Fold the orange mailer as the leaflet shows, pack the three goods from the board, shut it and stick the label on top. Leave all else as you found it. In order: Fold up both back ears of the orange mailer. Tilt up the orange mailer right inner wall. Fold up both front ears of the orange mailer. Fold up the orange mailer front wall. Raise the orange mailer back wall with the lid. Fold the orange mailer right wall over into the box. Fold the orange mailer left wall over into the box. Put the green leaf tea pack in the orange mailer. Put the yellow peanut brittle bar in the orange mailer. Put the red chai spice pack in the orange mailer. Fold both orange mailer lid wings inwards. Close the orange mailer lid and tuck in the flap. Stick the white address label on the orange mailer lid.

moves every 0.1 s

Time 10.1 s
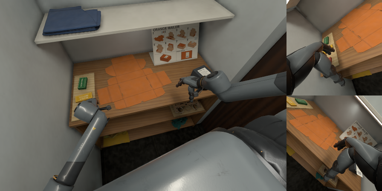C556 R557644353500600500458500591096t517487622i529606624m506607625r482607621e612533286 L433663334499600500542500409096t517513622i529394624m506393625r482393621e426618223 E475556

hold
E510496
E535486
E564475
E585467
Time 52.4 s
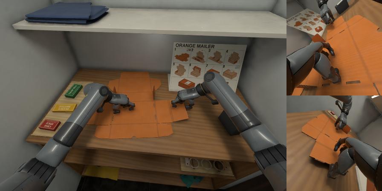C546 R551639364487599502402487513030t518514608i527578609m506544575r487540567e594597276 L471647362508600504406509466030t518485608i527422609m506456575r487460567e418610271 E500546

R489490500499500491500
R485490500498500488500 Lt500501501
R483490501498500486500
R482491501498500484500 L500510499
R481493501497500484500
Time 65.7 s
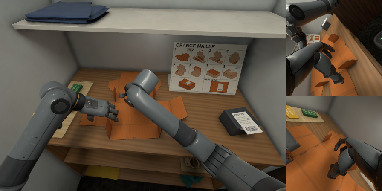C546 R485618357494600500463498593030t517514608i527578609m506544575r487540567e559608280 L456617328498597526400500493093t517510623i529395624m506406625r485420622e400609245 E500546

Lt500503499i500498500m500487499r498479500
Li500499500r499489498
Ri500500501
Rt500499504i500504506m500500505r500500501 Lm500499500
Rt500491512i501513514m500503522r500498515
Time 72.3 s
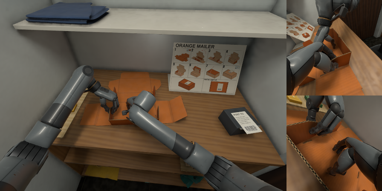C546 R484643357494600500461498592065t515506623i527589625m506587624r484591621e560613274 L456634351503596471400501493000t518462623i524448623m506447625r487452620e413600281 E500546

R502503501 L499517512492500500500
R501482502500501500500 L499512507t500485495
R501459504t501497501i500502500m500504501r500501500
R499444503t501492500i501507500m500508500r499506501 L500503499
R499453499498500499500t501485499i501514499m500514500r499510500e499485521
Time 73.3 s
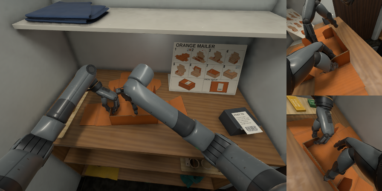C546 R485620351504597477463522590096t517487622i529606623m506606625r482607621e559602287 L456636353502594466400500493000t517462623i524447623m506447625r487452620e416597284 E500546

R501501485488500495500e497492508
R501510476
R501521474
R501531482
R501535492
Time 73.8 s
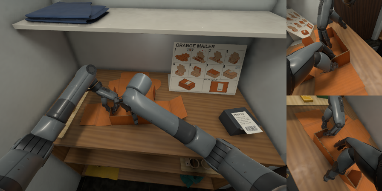C546 R486630341507595470464531588096t517487622i529606623m506607625r482607621e561605284 L456636353502594466400500493000t517462623i524448623m506447625r487452620e416597285 E500546

R500534499 Lt501485494i499507498m500508496
R499529502
R499524502
R500518500
R501517498m500505500
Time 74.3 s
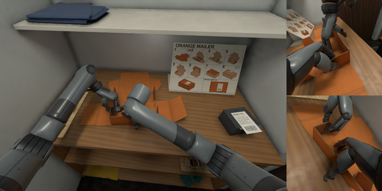C546 R485639343506596474463527589096t517487622i529606623m506602624r482607621e562607282 L456636354502594466400500493000t517461623i524447624m506447625r487452620e416597286 E500546

Rm500506501
Rm500508501
hold
Rm500510501 L500502502
Rm500511501
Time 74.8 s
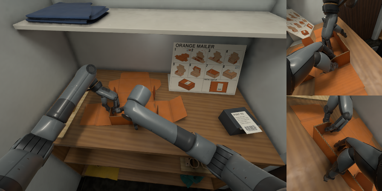C546 R485639342506597475464525590096t517487622i529606623m506602624r482607621e562608281 L456636354502594466400500493000t517461623i524447624m506447625r487452620e416597286 E500546

Rm500512501
Rm500513500
Rm500514500 L499502503
Rm500515500
Rm500516499
Rm500517499 L500503503
Rt500509502i499494502m500507500r500498500 Lt501488496i500506498m500507497
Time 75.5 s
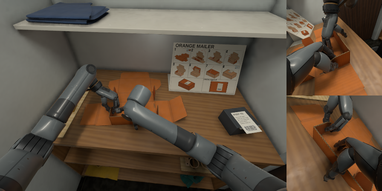C546 R485639342506597475464525590096t517487622i529606623m506603625r482607621e562608281 L456635354502594466400500493000t517461623i524447624m506447625r487452620e416597286 E500546

R501516501t500512502i499488502m500496500r501492500 Lt500496499i500502499m500503499
R500517502i499485501m500491499r501488500 Lt500501500i500499500m500499500
R500516502t500506501i499489500m500489500r501488500 Lt500501500r500498500
R500515500t500505500i500498499m500493501r500495500 Lt500501500i500498500m500498500r500497500
R501514499t500499500i500501500m500498502r500495500 Lt500502500i500498500m500497500r500496500
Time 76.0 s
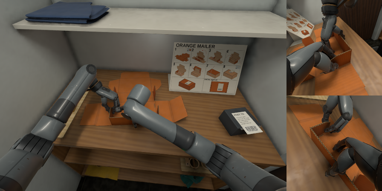C546 R485640343506597475463525589077t517499624i527590625m506595623r483594621e562607281 L456636353502594466400500493002t517464623i524446624m506445625r487451619e416597285 E500546

R501514499t500504500i500499500m500498502r501494500 L500499502t500505500i501493500m500494500r499493500
R500514500t500506501i500498500m500497502 L498488512502500500500t500510500i501490500m500489499r499490500
R500515501 L497477524505500500500t500508500
R500515501 L497475533510500501500t500504501i501494501m500494500r499490501
R500515500 L497480537514500501500t500501500r499492502
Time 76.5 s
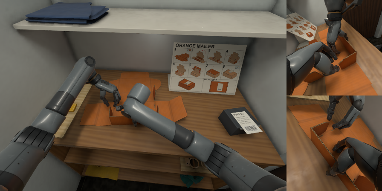C546 R484640345505596474463526589070t515502624i527586625m506591623r484588621e561607282 L456628362502597474400500493021t517473623i525435624m506434624r486439620e417592290 E500546

L496489540517500501500
L496496540519499501500
L497502536517500501500
L498507530514500501500
Rt502502501i500503501m500502502 L499513523509500501500
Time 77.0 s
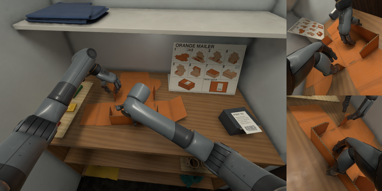C546 R484640345505596474462526589069t515502624i527585625m506590623r484588621e561607282 L454625381500600504400500493022t517472623i525434625m506434625r486434621e419587295 E500546

Ri500504500 L499516517505500501500
Rt502501500 L498519513
Rt502504501i500503500 L499520510501500500500
L499514506
Rt502504501 L499507503
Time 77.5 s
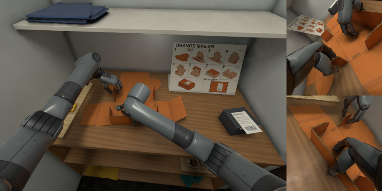C546 R484640345505596474462526589070t515501624i527585625m506590623r484588621e561607282 L454633387499600508400500493022t517472623i525434625m506434625r486434621e423585298 E500546

hold
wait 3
L499503503
hold
L499503503
hold
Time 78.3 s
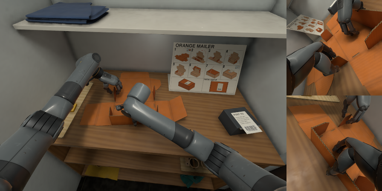C546 R484640345505596474462526589069t515502624i527585625m506590623r484588621e561607282 L454633387499600509400500493022t517472623i525434625m506434625r486434621e424585298 E500546

hold
L502502503t500499501i500503500m500502500r500502500
L504502504t500496501i499506500m500506500r501506500
L503502504500499500500i499506500
Lt500494500i499507500m500506500r501506500
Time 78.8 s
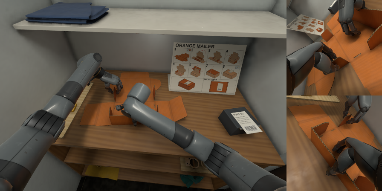C546 R484640345505596474462526589069t515502624i527585625m506590623r484588621e561607282 L455633388499600509400500492013t517469624i525439625m506439625r486439621e424585298 E500546

Lt500494500i499507500m500506500r501506500
Lt500494500i499507500m500506500r501506500
Lt500494499i499507499m500506499r501506499
Lt500494499m500506499r500505499
L499501499502500500500t500498499m500501499r500505500
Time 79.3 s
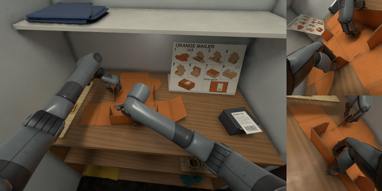C546 R484640345505596474462526589069t515502624i527585625m506590623r484588621e561607282 L455633388499600509400500492000t517464624i524447625m506447625r487446621e424585298 E500546

L499499496504500500500t501491497i500505498m500501499r500501500
L498497492505500500500t502484495i499508497m500502499r500502499
L498496489506500500500t503480493i499510496m500504498r500504498
L499496486508500500500t503482493r500503499
L500497484509500500500t504482493m500505498r500503499
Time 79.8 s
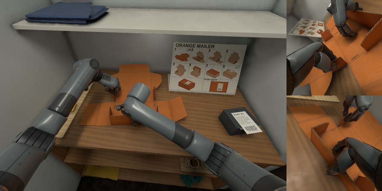C546 R484640345505596474462526589068t515502624i527584625m506589623r484588621e561607282 L455631382498597522400500492000t515462624i524448625m506447624r487447621e417594289 E500546

L500499481509500501500
L499500480509500501500i499510496
L499503480509500500500m500504498
L499505480509500500500
L499508481508500501500
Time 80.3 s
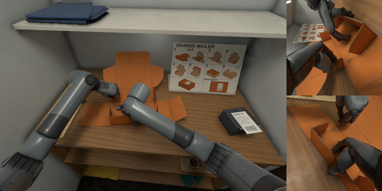C546 R484640345505596474462526589068t515502624i527584625m506589623r484588621e561607282 L455631373497591541400500493000t515462623i524448625m506447624r487447621e410604274 E500546

L499510482508500501500t506482493
L500511484508500500500
L500512485508499500500
L499514487507499500500
L499515489506500501500
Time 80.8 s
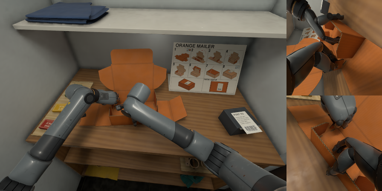C546 R484640345505596474462526589068t515502624i527585625m506589623r484588621e561607282 L455635366496583555400500492000t515462623i524448625m506447624r487447621e407610259 E500546

L500515492509500501500
L501516494512499501500t507482494
L500516496513499501500
L499517498512500501500
L499517501507500500500
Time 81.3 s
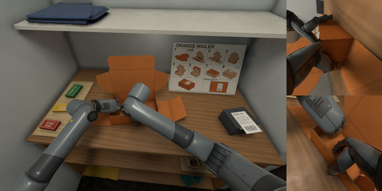C546 R484640346505596474462526589069t515502624i527585625m506590623r484588621e560607283 L456639364495568573400500493000t516462624i524448625m506448623r487447621e407614247 E500546

L498516503
L498515504
hold
Lt503482494i499510496
hold
R501511499 Lt503479492i499512495r500503499
R502493496t502501500i500504500m500503502r500502500 L499512505500500500500t506470486i499517492m500507497r500504498
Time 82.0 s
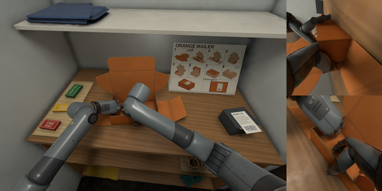C546 R484640346505596474462526589070t515503624i527587625m506592623r484588621e561607283 L457640364495567574400501493000t515462624i524449625m506448623r487447621e408615246 E500546

R504471495t502496500i501507500m500504502r499506500 L501511506502500501500t506469486i499518492
R507456499498499499500t501493499i501509499m500505500r499509500 L503510505502499501500
R513455503500497500500m500504500r499508500 L504509504503500500500t506469486
R525466505503494501500 L504508505504500500500
R535477507505491502500t500498500 L504508506504500501500
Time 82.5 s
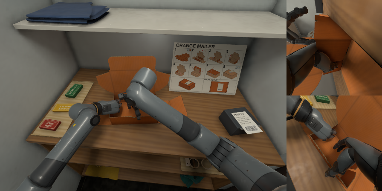C546 R491621343507596474459526587084t517497624i528597624m506597625r483597621e565604285 L459639364494563578400501492000t515461623i524448625m506448624r487448621e410616244 E500546

R546487506507487503500 L503508505504500501500
R552493503509485503500 Lt505470486i498520491m500508496
R555497502510484504500 L498508502
R556499502510484504500
R557500502510484504500
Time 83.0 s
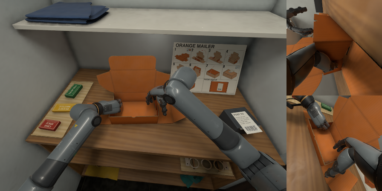C546 R518617345505600493435508576085t517496624i528597624m506598625r483598621e588605272 L459639365494561579400501492000t515461623i524448625m506448624r487448621e410616244 E500546

R557499502509484503500
R557500504509484503500
R556504507508482503500
R555508511505479501500
R552512515503477499500
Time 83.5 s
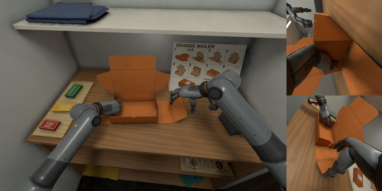C546 R548618348499600509414494550085t517496624i528597624m506598625r483598621e604600257 L459639365494561579400501492000t515461623i524448625m506448624r487448621e410616244 E500546

R550516519501475498500
R548519522499474497500
R548520524499473496500
R544520523499474496500
R527512515499484498500
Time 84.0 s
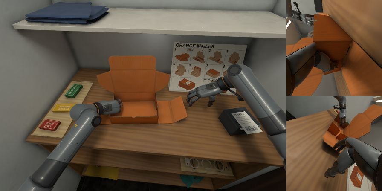C546 R575627358499600509400499504085t517496624i528597624m506598625r483598621e605590270 L459639365494561579400500492000t515461623i524448625m506448624r487448621e410616244 E500546

R509505506500494499500
hold
hold
Li498520490m500508495r500502499
hold
hold
